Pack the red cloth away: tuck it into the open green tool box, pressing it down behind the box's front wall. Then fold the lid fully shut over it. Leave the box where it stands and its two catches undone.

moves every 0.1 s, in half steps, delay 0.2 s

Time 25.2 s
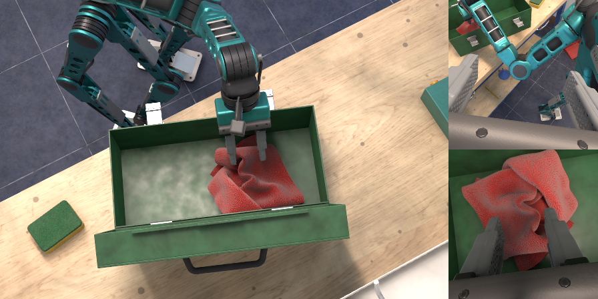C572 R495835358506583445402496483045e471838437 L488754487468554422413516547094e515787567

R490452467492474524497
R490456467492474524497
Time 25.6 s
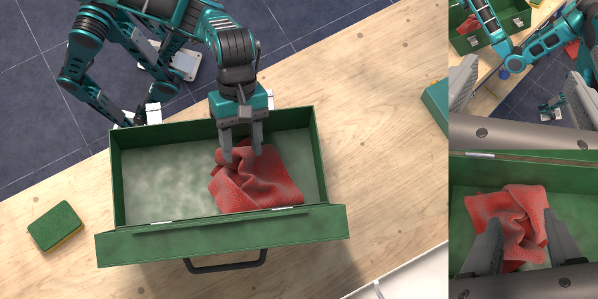C572 R493822352503580440409477466042e473834428 L488754487468554422413516547094e515787567

R493458470492472524500e513470482
R491458469492474524500e516466492
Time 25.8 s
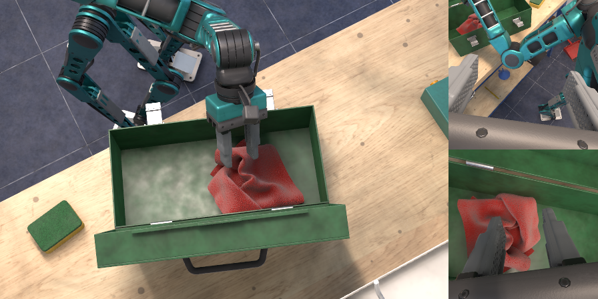C572 R492819349502579438413471459042e474833427 L488754487468554422413516547094e515787567

R491460469491474522500e515468488
R493458470491472522500e510474486
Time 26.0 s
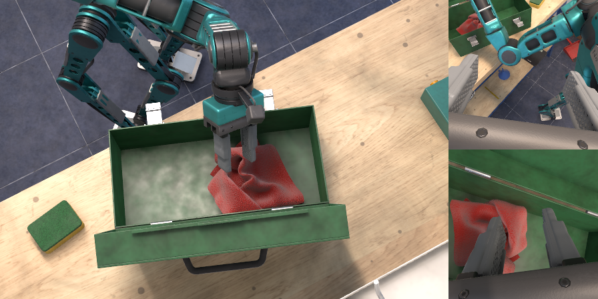C572 R491813345501577436424459450042e477827424 L488754487468554422413516547094e515787567

R493458470492474524500e510468488
R491458469492474524500e508470482
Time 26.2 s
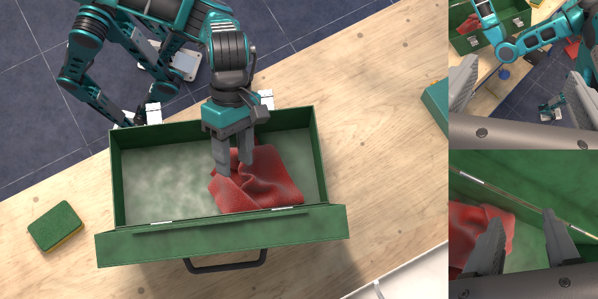C572 R490810343502575434430454445042e477825424 L488754487468554422413516547094e515787567

R491458471491472522500
R491458469491472522500
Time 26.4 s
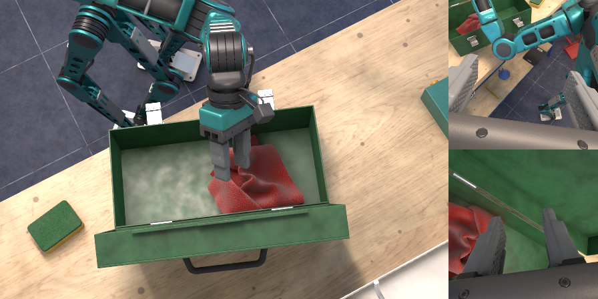C572 R490805339502574432441446440042e479822422 L488754487468554422413516547094e515787567

R493458469491474522497
R493458470491474522497
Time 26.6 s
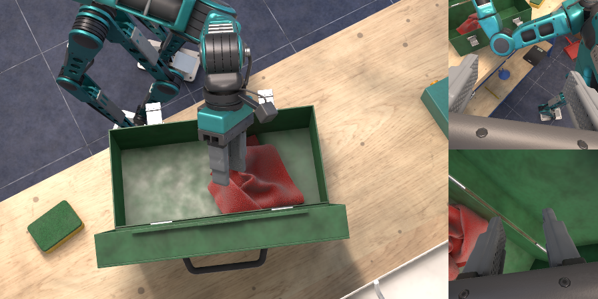C572 R489800336503572430453439436042e479819419 L488754487468554422413516547094e515787567

R493456470492474524500
R493456469492474524500
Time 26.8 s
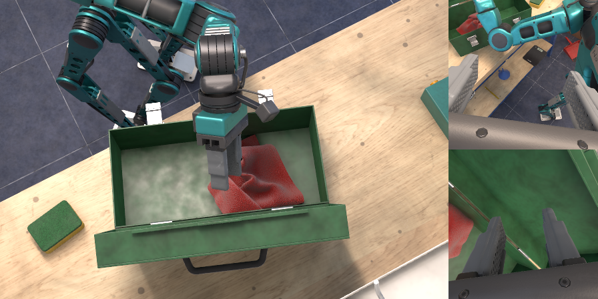C572 R487795332504569428468433433042e479815413 L488754487468554422413516547094e515787567

R493456469491474522500
R494460472492476520500
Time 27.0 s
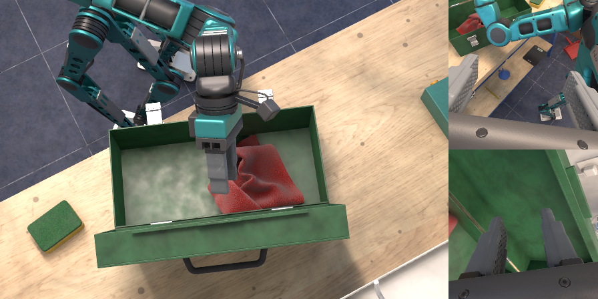C572 R487791329504568427478429433039e478814411 L488754487468554422413516547094e515787567

R494464477494480517500
R496474482496484512500
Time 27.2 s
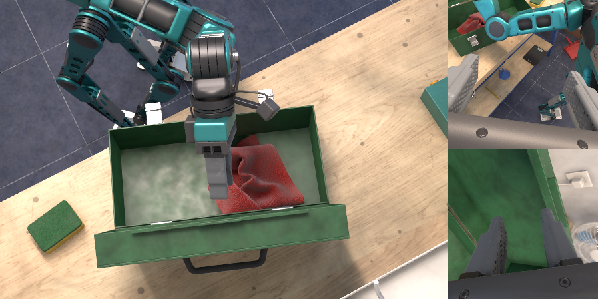C572 R486786326506566425492426433039e478811408 L488754487468554422413516547094e515787567

R498484488498490507500
R498494494499496503500
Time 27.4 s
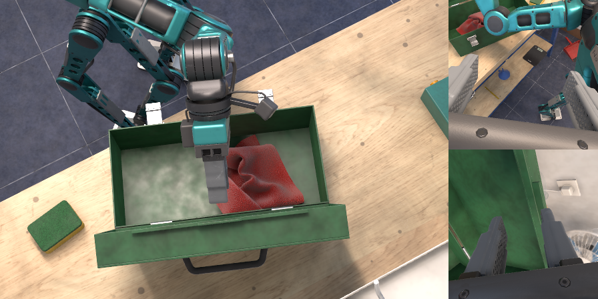C572 R485782323507565424502424435039e477808405 L488754487468554422413516547094e515787567

hold
R500500500
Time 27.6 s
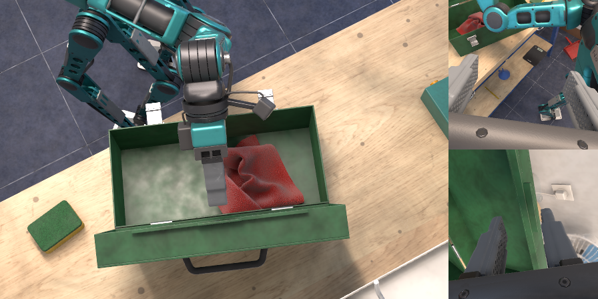C572 R485780322508565424507424435039e477806403 L488754487468554422413516547094e515787567

hold
R502502499
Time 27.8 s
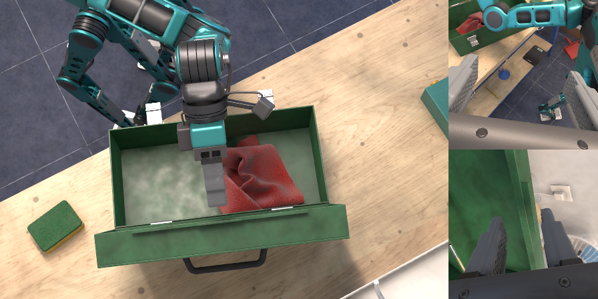C572 R485780322508565424507424436039e476806403 L488754487468554422413516547094e515787567

R502508493
R502516482
R503526467
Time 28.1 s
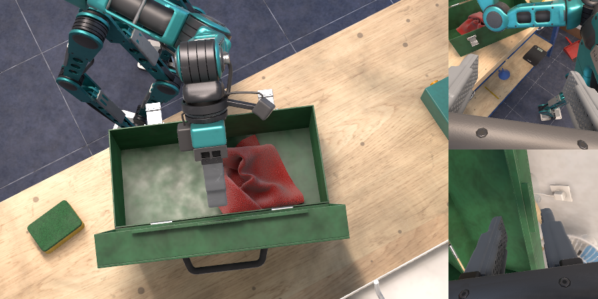C572 R485781321509564424507424436039e476807403 L488754487468554422413516547094e515787567

R503536456
R504540454
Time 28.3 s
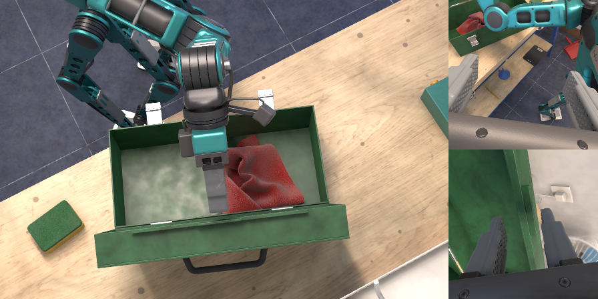C572 R485783318508565424507424436039e476808402 L488754487468554422413516547094e515787567

R505538456
R502530465
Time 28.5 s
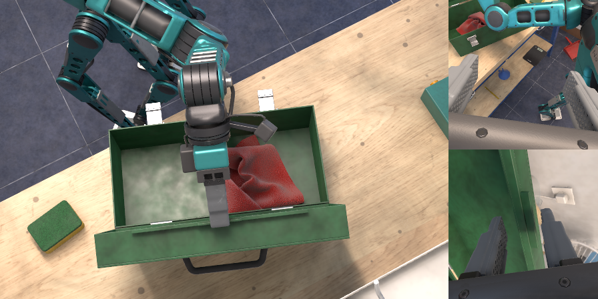C572 R486787314508565424507424436039e475808401 L488754487468554422413516547094e515787567

R501520480
R500504500
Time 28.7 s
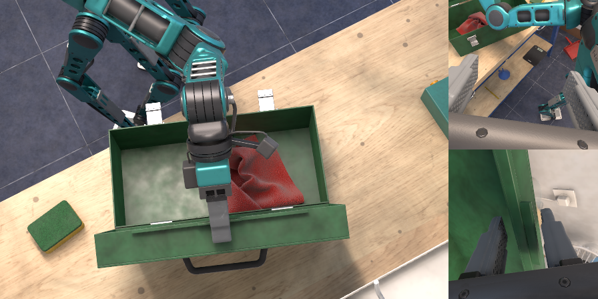C572 R486791308508565424507424436039e473810399 L488754487468554422413516547094e515787567

R499492515500500500496
R497486531e504506511
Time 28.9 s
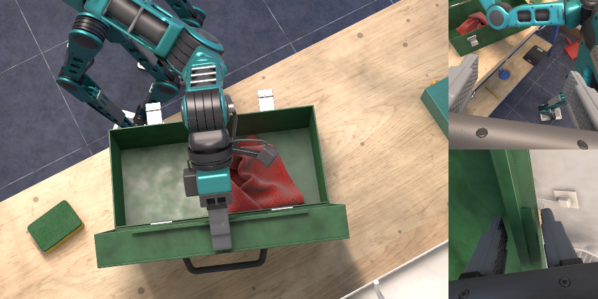C572 R486792308508565424507424436039e473811399 L488754487468554422413516547094e515787567

R495482544497500499492e507512519
R494482558e509514524
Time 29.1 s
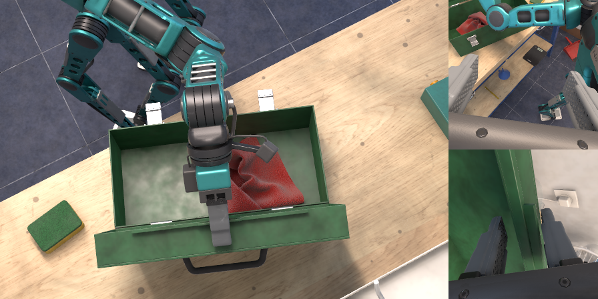C572 R486791311509564424507423436036e473811400 L488754487468554422413516547094e515787567

R493486569498500501497e512516532
R491488574498502501500e515516539
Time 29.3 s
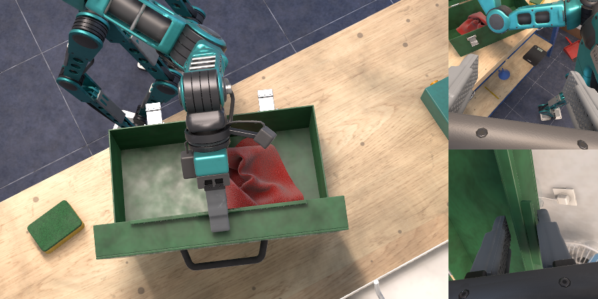C572 R485789315509564423507423437032e474812401 L488754487468554422413516547094e515787567

R491492578498502501497e519512553
R492498577499504503500e524508570
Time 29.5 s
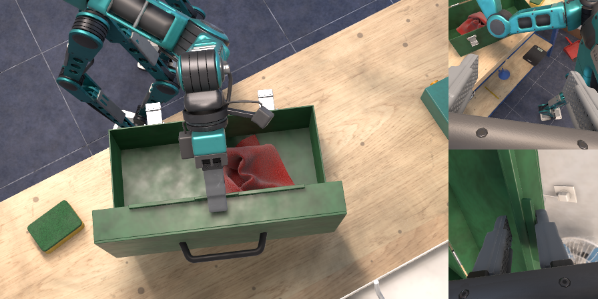C572 R485787323509563423507422438029e475814404 L488754487468554422413516547094e515787567

R492506577497504503497e519514574
R490512576497504503500
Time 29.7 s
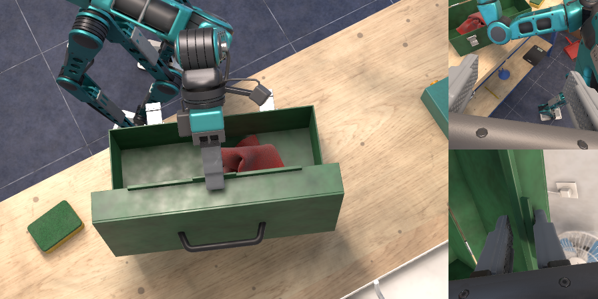C572 R483787334507562422507422438026e479816414 L488754487468554422413516547094e515787567

R491518574498506505500
R492526571495506504500
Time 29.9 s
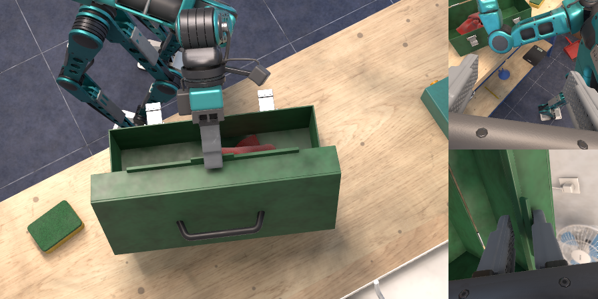C572 R482788342506561421507421439023e480819421 L488754487468554422413516547094e515787567

R492532569492506503496
R492538565490506502500
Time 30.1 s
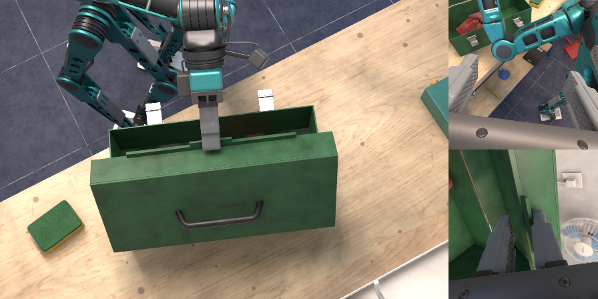C572 R482790348504560420507420440023e479821424 L488754487468554422413516547094e515787567

R493544560485504501500e460574553
R493548556484504502500e445584531
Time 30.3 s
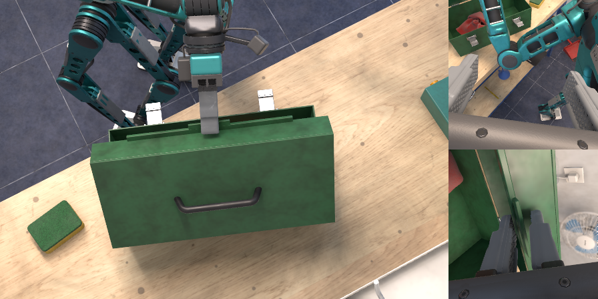C572 R481793356502557418506418443019e478827431 L488754487468554422413516547094e515787567

R495552551485506501500e436582524
R495556544485506501500e427578523
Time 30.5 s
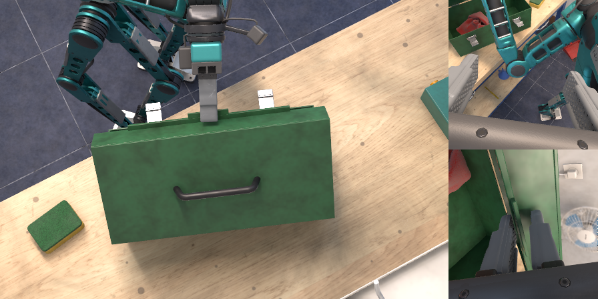C572 R480800364500551414506414449019e470840438 L488754487468554422413516547094e515787567

R496554540485504501497e423574505
R498534524489502500500e447550477
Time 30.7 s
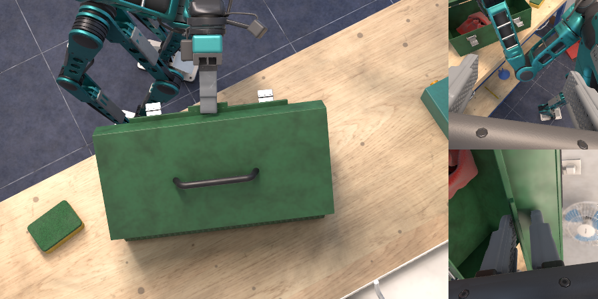C572 R480805368498548412505412452019e467844439 L488754487468554422413516547094e515787567

R500512506496502500500e477520462
Re493504458
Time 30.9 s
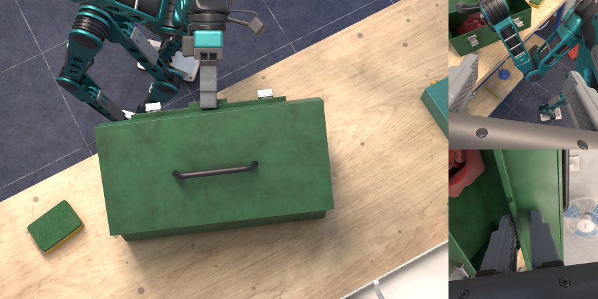C572 R479810372497542409505410457016e456854439 L488754487468554422413516547094e515787567

R500514504496502500500
R498540518487502500500
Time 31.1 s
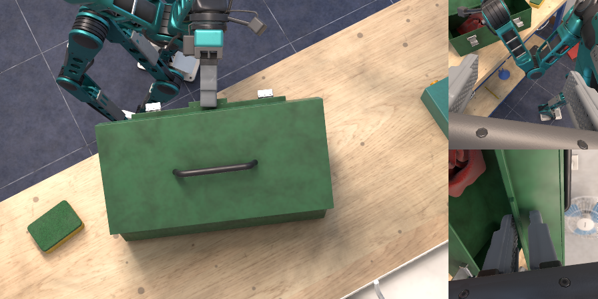C572 R479811373497542409505410458017e455855437 L488754487468554422413516547094e515787567

R497560527483504500500
R498566524480506499500
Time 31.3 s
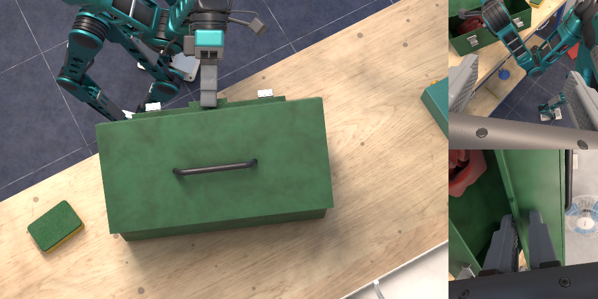C572 R479815374496538408504408461016e449859436 L488754487468554422413516547094e515787567

R498562518483504500500e418534496
R498552511487502499500e432524489
